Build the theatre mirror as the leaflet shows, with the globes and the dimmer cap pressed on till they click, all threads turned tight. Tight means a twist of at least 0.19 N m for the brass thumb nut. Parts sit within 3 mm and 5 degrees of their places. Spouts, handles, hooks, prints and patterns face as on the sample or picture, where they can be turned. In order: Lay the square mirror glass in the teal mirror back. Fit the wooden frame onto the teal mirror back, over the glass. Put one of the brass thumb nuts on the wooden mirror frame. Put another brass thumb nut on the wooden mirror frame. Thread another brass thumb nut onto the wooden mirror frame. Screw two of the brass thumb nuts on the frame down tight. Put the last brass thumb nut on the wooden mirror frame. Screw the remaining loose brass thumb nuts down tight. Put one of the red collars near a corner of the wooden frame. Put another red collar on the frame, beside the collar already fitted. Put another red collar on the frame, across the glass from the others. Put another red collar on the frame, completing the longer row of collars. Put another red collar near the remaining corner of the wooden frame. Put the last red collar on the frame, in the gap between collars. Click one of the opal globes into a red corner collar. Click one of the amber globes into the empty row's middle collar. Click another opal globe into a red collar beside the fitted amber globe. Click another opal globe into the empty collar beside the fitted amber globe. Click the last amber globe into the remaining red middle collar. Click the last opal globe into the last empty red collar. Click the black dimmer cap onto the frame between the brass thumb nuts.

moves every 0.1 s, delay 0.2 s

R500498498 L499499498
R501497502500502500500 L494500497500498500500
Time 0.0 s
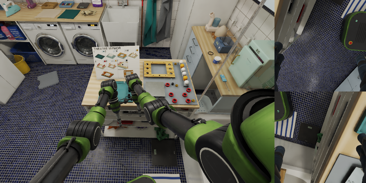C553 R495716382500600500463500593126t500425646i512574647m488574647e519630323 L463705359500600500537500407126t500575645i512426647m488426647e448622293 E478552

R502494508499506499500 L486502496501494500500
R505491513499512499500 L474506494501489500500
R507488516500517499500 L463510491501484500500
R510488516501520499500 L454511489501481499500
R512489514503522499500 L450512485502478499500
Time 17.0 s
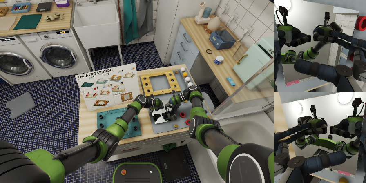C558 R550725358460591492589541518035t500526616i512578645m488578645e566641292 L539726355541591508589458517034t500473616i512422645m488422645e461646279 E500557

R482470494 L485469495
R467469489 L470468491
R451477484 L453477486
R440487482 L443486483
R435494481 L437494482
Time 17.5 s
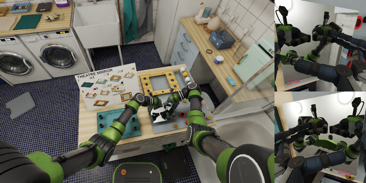C558 R543716356460591492589541518035t500526616i512578645m488579645e561646283 L532717353541591508589458517034t500473616i512422645m488422645e455650271 E500557

R433498481 L436498482
R433499481 L436500482
R433500480 L436500481
R433500480 L436500481
R434500480 L435500481
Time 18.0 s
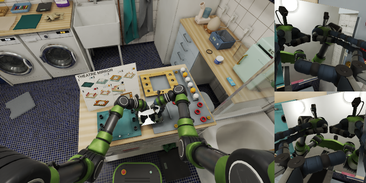C558 R518715349460591492590541518035t500526616i512579645m488579645e553651273 L508716346541591508589458517035t500473616i512421645m488421645e446654257 E500557

R433499480 L435500481
R433499480 L435500481
R434500481 L436500481
R435500481 L437500481
R436500481 L438500481
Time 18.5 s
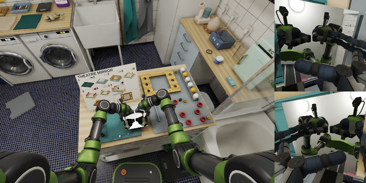C558 R493716342460591492590541518035t500526616i512579645m488579645e548652267 L482716340541591508589458517035t500473616i512421645m488421645e442655247 E500557

R438500481 L440500483
R447500484 L449500485
R459499487 L461500488
R475499492 L477499492
L489499495
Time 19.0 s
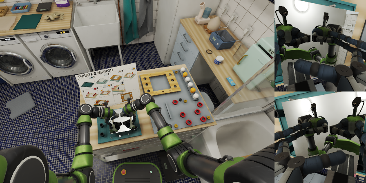C558 R471716336460591492590541518036t500526616i512579645m488579645e543652266 L460717334541591508589458517035t500473616i512421645m488421645e442655244 E500557

hold
hold
hold
R499504498 L502505498
R500510498500499500500 L502511497500499500500
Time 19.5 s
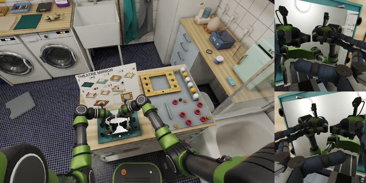C558 R468716335460591492589541518035t500526616i512579645m488579645e542652266 L457717333541591508589458517035t500473616i512421645m488421645e442655244 E500557

R500515498 L502516497
R500517499 L502517497
R500517499 L502516498
R500515499 L502515498
R501510499 L501511499
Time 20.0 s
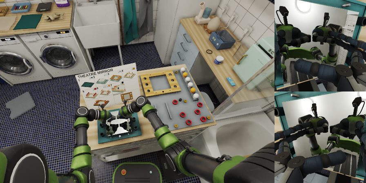C558 R468721335460591491589541518036t500526616i512579645m488579645e541652268 L457721332541591508589458518035t500473616i512421645m488421645e442655244 E500557

R502506499 L499506499
R503502500 L498502498
R504500500 L498500498
R504499501 L498500498
L498500498
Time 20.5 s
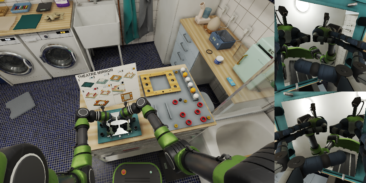C558 R468725335460591491589541518034t500526616i512577645m488577645e541651269 L456725332541591509589458518033t500473616i512423645m488423645e442655245 E500557

R503499500 L498500498
R503498500 L498499499
L498498499i500499500m500499500
R503497499 L499497499
Li500499500m500501500
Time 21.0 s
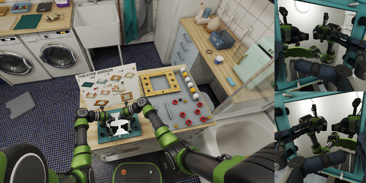C558 R469724335460591491589541519031t500526616i512574646m488574646e541651269 L456725332541591508589458518030t500473616i512426647m488426647e442655245 E500557

Lm500501500
Li500501500
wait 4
L501499499
R501499499
hold
L501500499
hold
hold
R501488499 L501488499
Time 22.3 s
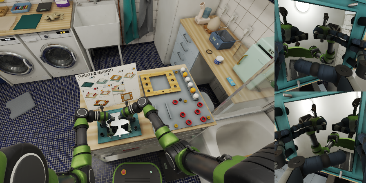C558 R470724335460591491589541519031t500526616i512574646m488574646e541652268 L456724332541591509589458518030t500473616i512426647m488427647e442655245 E500557

R503476499 L500475499
R512462497500502499500 L499457500501500500500
R524456495501504498500 L497444501502500500500
R542464492502507497500 L494434504503500499500
R557476490502509495500 L491430507505500499500
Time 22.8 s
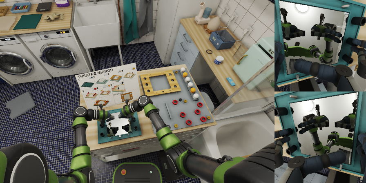C558 R473715335460591492590540517031t500526616i512574646m488574646e544653264 L455714332541591509589458518030t500473616i512426647m488427647e443655242 E500557

R568489489502511494500 L489429509506500499500
R572494488502511493500 L487429511507500499500
R573497488502511493500 L485429512508500498500
R573498488502511493500 L485429512508500498500
R573498488501511493500 L485429511508500498500
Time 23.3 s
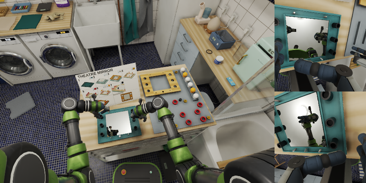C558 R498708331466594500594533506031t500526616i512574646m488574646e551655248 L450686337542589517588456514030t500473616i512426647m488427647e442655245 E500557

R573498488501512493500 L485429511507500498500
R573498488501512492500 L485429511507500498500
R573498488501512492500 L485429512507500498500
R573498488501511492500 L485429512508499498500
R574498488501511492500 L485429512508499498500
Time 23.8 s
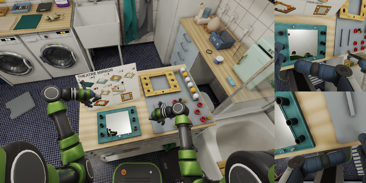C558 R527708327476597507596525491031t500526616i512574646m488574646e552655236 L444658342544586526587452510030t500473616i512426647m488427647e437655254 E500557

R574498489501511492500 L485431511507499498500
R573499488500511492500 L486435510507500498500
R571499489500511492500 L489447508505500499500
R567499490499510493500 L492460506504500499500
R556499492499509494500 L495476503
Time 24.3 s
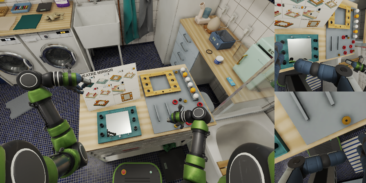C558 R556707323486599510596516476031t500526616i512574646m488574646e548655233 L439632347546582535586449506030t500473616i512426647m488427647e429651269 E500557

R543499493499506495500 L498487501
R526500495
R513499497500502498500
R505499499
hold
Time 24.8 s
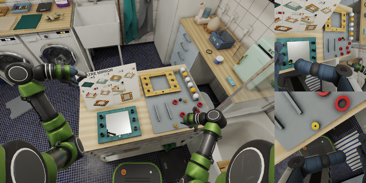C558 R572707321493599510594510468031t500526616i512574646m488574646e547655236 L437626348546581536586449505030t500473616i512426647m488427647e426650273 E500557

hold
hold
B500500503
B500498514
B499497529
B499495543
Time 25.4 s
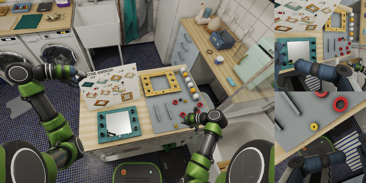C558 R572707321493599511594510468031t500526616i512574646m488574646e547655236 L437626348546581536586449505030t500473616i512426647m488427647e426650273 E500557

B498494555
B498492565
B498492571
B499491574
B499491574
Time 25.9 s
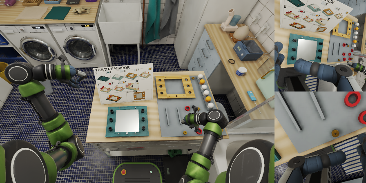C558 R572707321493599511594510468031t500526616i512574646m488574646e547655236 L437626348546581536586449505030t500473616i512426647m488427647e426650273 E500557

B498492571
B498493564
B499494554
B499495541
B499497527
